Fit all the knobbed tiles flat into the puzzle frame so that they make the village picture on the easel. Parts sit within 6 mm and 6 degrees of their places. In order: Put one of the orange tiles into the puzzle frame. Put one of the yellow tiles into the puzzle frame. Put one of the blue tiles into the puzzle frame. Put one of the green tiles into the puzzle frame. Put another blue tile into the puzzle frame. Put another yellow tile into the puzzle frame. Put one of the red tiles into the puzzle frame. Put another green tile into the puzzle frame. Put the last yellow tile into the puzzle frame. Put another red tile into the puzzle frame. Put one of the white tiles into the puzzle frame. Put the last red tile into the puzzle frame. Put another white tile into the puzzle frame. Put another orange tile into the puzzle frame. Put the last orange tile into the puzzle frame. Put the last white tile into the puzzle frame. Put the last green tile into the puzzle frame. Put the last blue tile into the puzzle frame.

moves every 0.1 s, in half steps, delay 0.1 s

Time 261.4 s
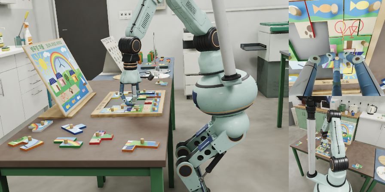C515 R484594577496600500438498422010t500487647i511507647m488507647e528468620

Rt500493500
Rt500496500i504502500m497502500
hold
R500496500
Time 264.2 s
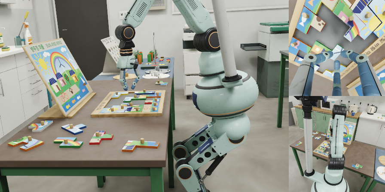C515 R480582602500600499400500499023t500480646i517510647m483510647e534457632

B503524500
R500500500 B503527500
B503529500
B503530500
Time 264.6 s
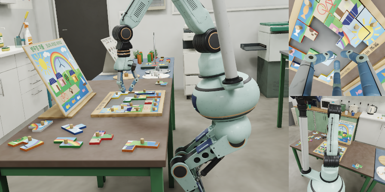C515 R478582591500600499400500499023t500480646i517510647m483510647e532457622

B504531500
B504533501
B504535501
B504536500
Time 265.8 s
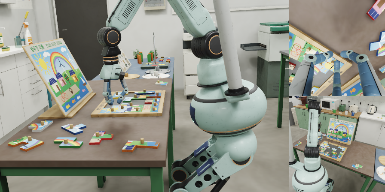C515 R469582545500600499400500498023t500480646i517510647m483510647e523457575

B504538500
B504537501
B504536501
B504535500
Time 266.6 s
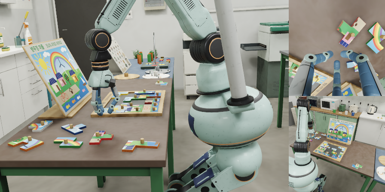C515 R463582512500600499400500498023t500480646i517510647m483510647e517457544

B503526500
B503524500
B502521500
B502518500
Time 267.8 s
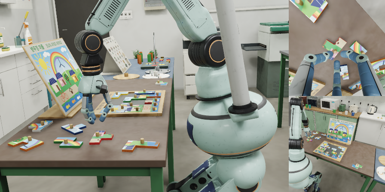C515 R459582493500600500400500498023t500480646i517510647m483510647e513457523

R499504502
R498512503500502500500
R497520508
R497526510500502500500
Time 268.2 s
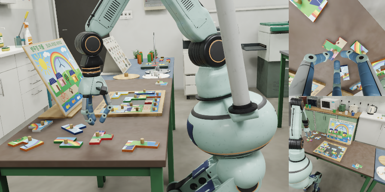C515 R459584494500600499400500499023t500480646i517510647m483510647e512458523

R499526509500502500500
R498522506
R498516503500502500500
R500510500
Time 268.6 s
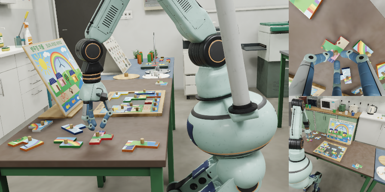C515 R458589495500600500400500500023t500480646i517510647m483510647e509460522

hold
R500502500
hold
hold
R502504501
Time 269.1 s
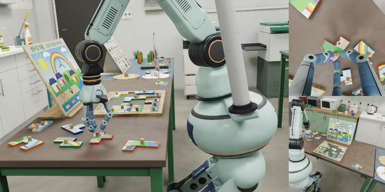C515 R458590495500600499400500501023t500480646i517510647m483510647e508461522

R502508504
R502516504
R502520504
R502518501
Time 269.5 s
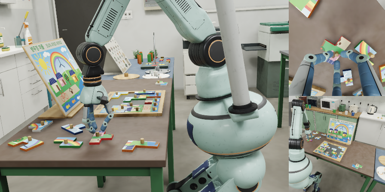C515 R459592496500600499400500501023t500480646i517510647m483510647e507461522

R500516500
hold
R500502500
hold
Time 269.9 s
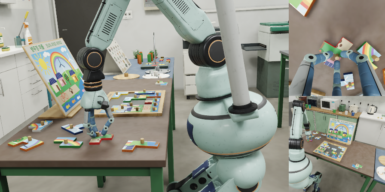C515 R459595496500600500400500501023t500480646i517510647m483510647e505463521

hold
Rt500504500i496498500m505497500
hold
Rt500504500i496497500m505497500
Rt500504501i496497500m505497500
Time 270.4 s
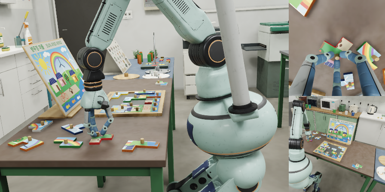C515 R459595496500600499400500501016t500484646i514508647m487508647e505463521

Rt500504501i496497500m505497500
Rt500505500i495498500m505497499
Rt500506499i499500499m501500499
Rt500506497i492496495m509495495
Rt500511493i484491490m517490489
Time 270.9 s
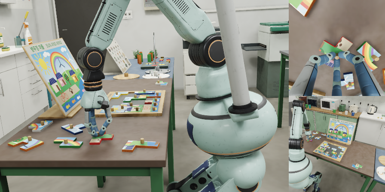C515 R459595496500600499400500501009t500488648i512507648m490506648e505463521

Rt500515490i478487485m523486484
R500496500i479488486m521488485
R500490500t500515492
R500474500
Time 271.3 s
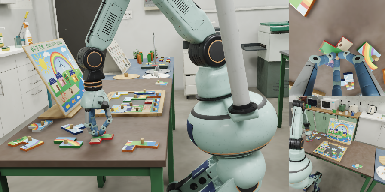C515 R459595496500600500400500501006t500489646i511506646m491505647e505463521

R500456500
R503452510500494500500
R511460525502484501500
R520474551502472501500
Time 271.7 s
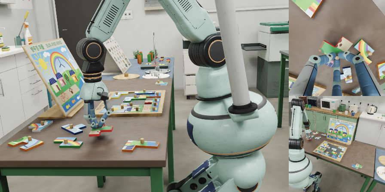C515 R459587497500600499400500499006t500489646i511506646m491505646e510459523

R531490580501460498500
R539498600501450498500
R542500609500448500500
R544500613501446498500
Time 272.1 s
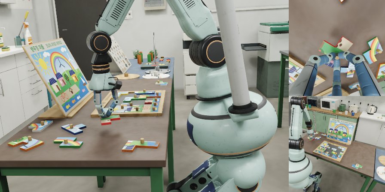C515 R465584513500600499404500470006t500489646i511506646m491505646e518453531

R545500614503444500500
R545500614503446500500
R545500614503446500500
R544500613503446500500
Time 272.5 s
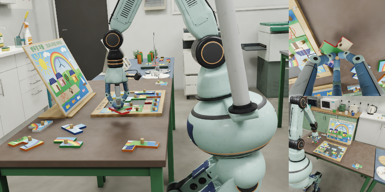C515 R475584538500600499425499434006t500489646i511506646m491505646e525450538

R545500614503446500500
R545500614504446498500
R545500614504446498500
R541502607504448498500i478489486m521490486
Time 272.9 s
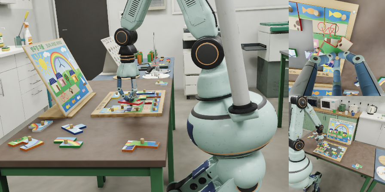C515 R485584563500600499458499409006t500489646i511505646m491505646e529448544

R538502594503452500500
R528510567503464500500
R516526539504480498500
R504534518504490498500
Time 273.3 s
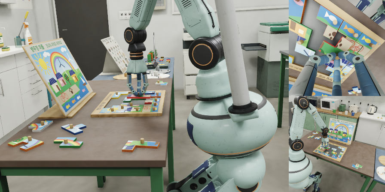C515 R493584582500600499491499400006t500489646i511506646m491505646e528449550

R500530507
R502518501500500500500
hold
hold
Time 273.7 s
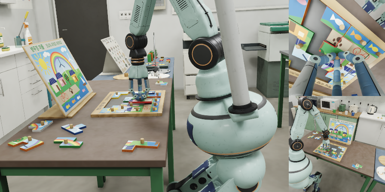C515 R494591585501600500496500400006t500489646i511506646m491505646e523452554

hold
R496502499498502499500
R492504497496504499500
R494506498497504500500
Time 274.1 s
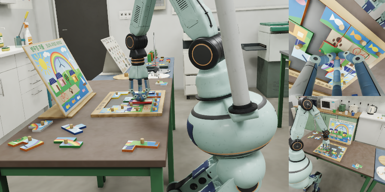C515 R494591584501600499495499400006t500489646i511506646m491505646e523452554

R498506499
R500508500
R500510500
R500510500
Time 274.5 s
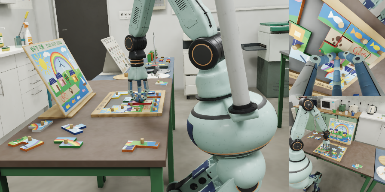C515 R493592584501600498493498400006t500489646i511506646m491505646e521453556

R501510498500498500500
hold
hold
hold
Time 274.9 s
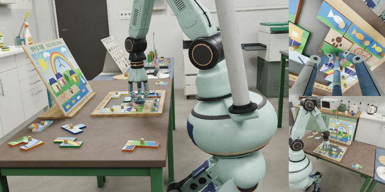C515 R493594584501600498494498400006t500489646i511506646m491505646e520454556

Rt500507496i488495494m511495494
Rt500501500i499500500m501500500
Rt500498500i502501500m498501500
Rt500496500i503502500m497502500
Rt500493499i506503499m493504499
Rt500493500i505504500m493504500
Rt500496500i503502500m495503500
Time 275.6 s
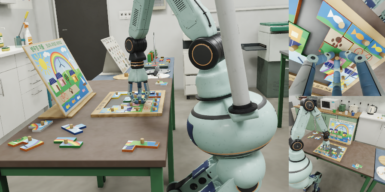C515 R493594584501600498494498400018t500483646i516508646m486508646e520454556

Rm498501500
R500494500
R500480500
R497470498
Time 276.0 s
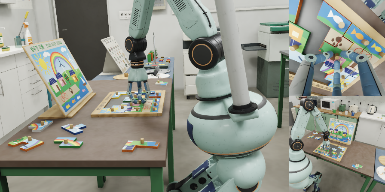C515 R493593584501600498494498400023t500480646i517510646m483510646e521454556

R493466493
R479474478500498500500
R456488458500496500500
R437498440500496500500
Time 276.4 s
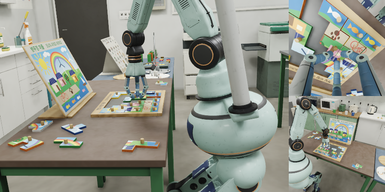C515 R489587580501600498495498400023t500480646i517510646m483510646e525451552

R422500426499496502500
R415500419499496502500
R411500415499494502500
R409500417499494502500
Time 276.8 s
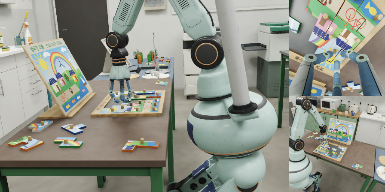C515 R475587566501600499498499400023t500480646i517510646m483510646e520453547

R413502419497496500500
R409500421499496502500
R406500425499494502500
R406500429
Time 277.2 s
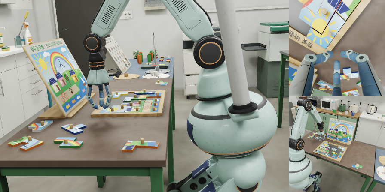C515 R455587549501600499502499400023t500480646i517510646m483510646e510458542

R403502432499496502500
R397502438499494502500
R394500445499494502500
R389500459500496503500
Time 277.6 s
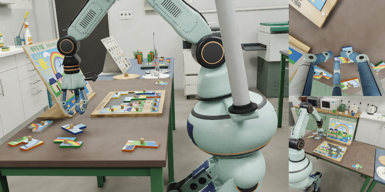C515 R430587532501600499506499400023t500480646i517510646m483510646e498467537

R386500477500496503500
R394502497499494502500
R408502517
R432504525500498503500
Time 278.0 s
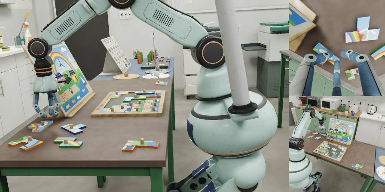C515 R407587528501600500510499400023t500480646i517510646m483510646e484482534

R461510519500498503500
R485514511
R496514505
R499508502
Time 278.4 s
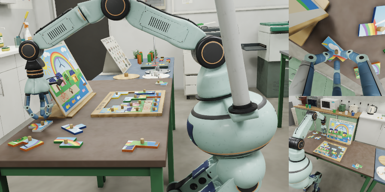C515 R399589532500600500511500401023t500480646i517510646m483510646e479492535

hold
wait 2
R500504500
R502510501
R502518501
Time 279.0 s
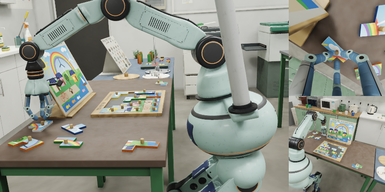C515 R399590532500600500511500401023t500480646i517510646m483510646e478492535

R502522501
R500522500
R500516500
R500508500
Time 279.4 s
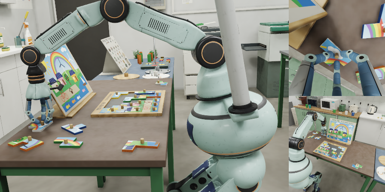C515 R399595532500600500511500401023t500480646i517510646m483510646e477494535

hold
hold
hold
Rt500504500i496498500m504498500
hold
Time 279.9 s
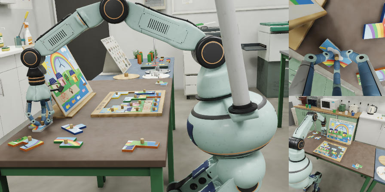C515 R399596532500600500511500401023t500480646i517510646m483510646e477494535

Rt500504500i496498500m504498500
Rt500504500i496498500m504497500
Rt500504500i496498500m504497500
Rt500504500i496498500m504497500
